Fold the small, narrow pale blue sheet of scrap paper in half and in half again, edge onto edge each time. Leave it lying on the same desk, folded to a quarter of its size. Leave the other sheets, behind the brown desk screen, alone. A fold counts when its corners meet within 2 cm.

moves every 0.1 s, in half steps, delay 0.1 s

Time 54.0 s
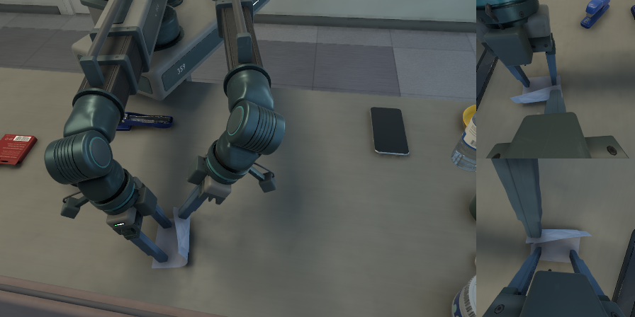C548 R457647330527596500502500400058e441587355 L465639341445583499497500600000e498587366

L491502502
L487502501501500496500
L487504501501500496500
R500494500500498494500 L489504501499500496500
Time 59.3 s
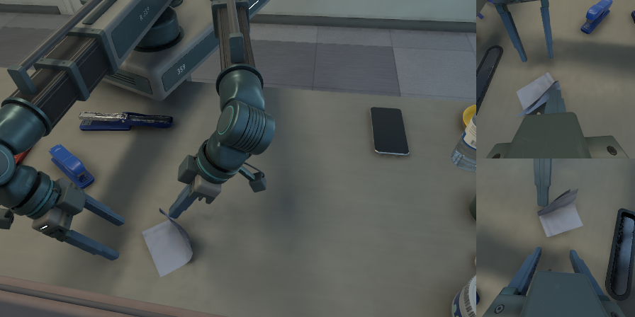C548 R437642330549587504509499400058e413587352 L461638341443582498497500600000e495587367

R521498485499446502500
R525496484500450500500
R529496485500462500500
R537496494499480502500
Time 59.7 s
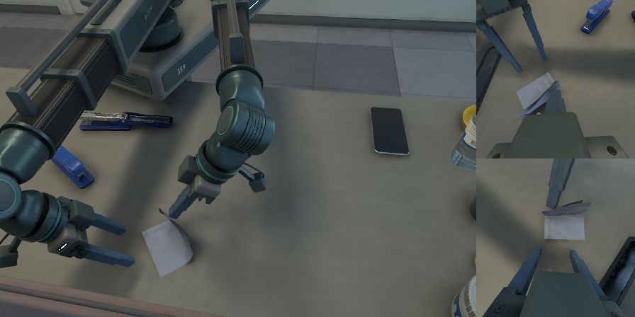C548 R442642326543588521544500410058e419587339 L461639341443582498497500600000e495587367

R546498500499494502500
R546498507499500504500
R541502509496500505500 L501496502
R529510508492500512500 L505500505497494497500
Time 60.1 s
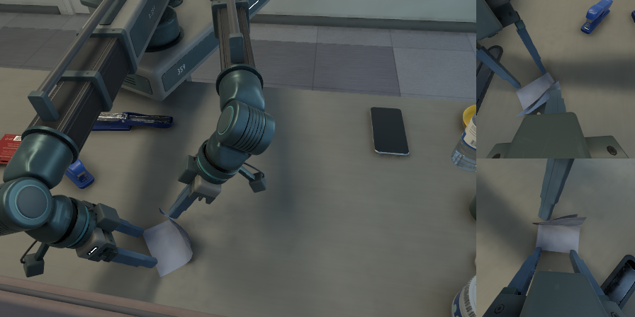C548 R450643326540589523549500413058e429587336 L461639341443582498497500600000e495587367

R513516504488502520500 L510502509491486493500
R504514501488502520500 L517504515486478490500
R500508500490500514500 L524504517484472489500
R500504500493500509500 L523502513488470490500
